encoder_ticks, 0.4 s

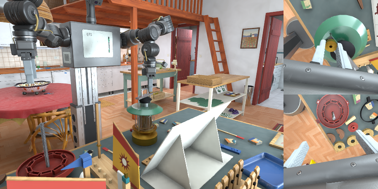R joints 134 54 -138 102 -75 22 -123, 480 -450 400, 0 0 -100, 96 -29 0, 110. L joints 103 8 -112 92 -70 12 46, 527 96 285, 0 0 -100, 79 -62 0, 25. Torso joints 900. Base. Camera 1194 -588 490, -71 66 -24, 68 73 0
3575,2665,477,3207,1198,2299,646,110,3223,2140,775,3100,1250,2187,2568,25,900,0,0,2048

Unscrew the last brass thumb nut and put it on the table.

3574,2665,477,3208,1199,2298,648,110,3218,2142,781,3096,1241,2184,3192,0,901,0,0,2048
